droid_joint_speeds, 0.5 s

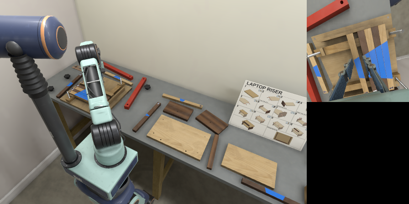R joints -49 50 -6 70 5 60 133, 464 442 107, 1 -1 -100, -100 0 -1, 36. Torso joints 401. Base. Camera -328 -409 991, 64 34 -68, 48 -88 2

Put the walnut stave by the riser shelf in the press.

[0.25, -0.44, 0.03, 0.85, -0.05, -0.41, -0.25, 0.74, 0.000, 0.000, 0.000, 0.000]
